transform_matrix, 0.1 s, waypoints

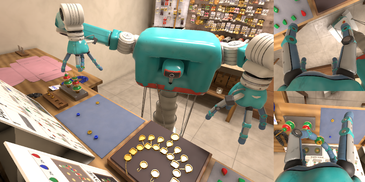R 360 -377 152, 1 1 -100, 92 39 1, 20, tips 0 -17 110, 80 0 121, 0 16 110, -76 0 122. L 486 202 120, -1 0 -100, 0 -100 0, 126, tips 0 73 123, 73 0 123, 0 -73 123, -73 0 123. Base. Camera 893 -3 431, -83 -20 -53, -25 97 3
right matrix: -0.392 0.920 0.005 0.360 0.920 0.392 0.009 -0.377 0.007 0.008 -1.000 0.152; gripper: 0.020; thumb: 0.000 -0.017 0.110; index: 0.080 0.000 0.121; middle: 0.000 0.016 0.110; ring: -0.076 0.000 0.122
left matrix: 1.000 0.000 -0.006 0.486 0.000 -1.000 0.000 0.202 -0.006 0.000 -1.000 0.120; gripper: 0.126; thumb: 0.000 0.073 0.123; index: 0.073 0.000 0.123; middle: 0.000 -0.073 0.123; ring: -0.073 0.000 0.123
base: 0.000 0.000 0.000

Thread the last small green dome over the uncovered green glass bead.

right matrix: -0.421 0.907 0.004 0.348 0.907 0.421 0.008 -0.410 0.006 0.007 -1.000 0.153; gripper: 0.006; thumb: 0.000 -0.013 0.108; index: 0.084 0.000 0.118; middle: 0.000 0.011 0.107
left matrix: 1.000 0.000 0.000 0.486 0.000 -1.000 0.000 0.202 0.000 0.000 -1.000 0.120
